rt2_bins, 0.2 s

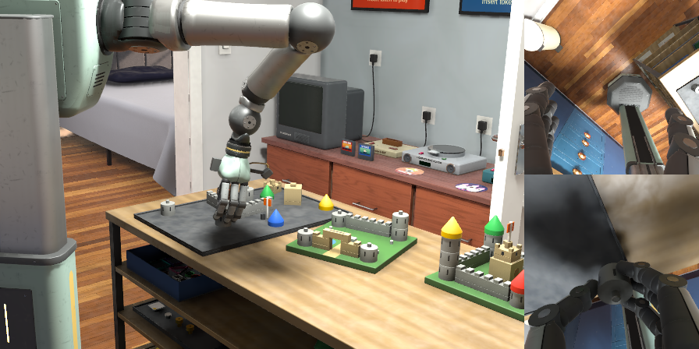R 197 -381 89, -10 20 -97, -91 -42 1, 33, tips 0 -23 144, 23 14 145, 0 28 147, -23 16 145. L 499 253 424, 0 0 -100, 0 -100 0, 126, tips 0 76 145, 23 -74 147, 0 -74 147, -23 -74 147. Base. Camera -1348 -641 613, 96 10 -26, 11 -99 1

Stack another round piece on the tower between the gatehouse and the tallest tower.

0 125 98 131 128 128 99 218 128 128 128 128 128 128 128 128 128 128 128 128 128 128 128 128 128 128 0 128 128 128 128 128 128 128 128 128 128 128 128 128 128 128
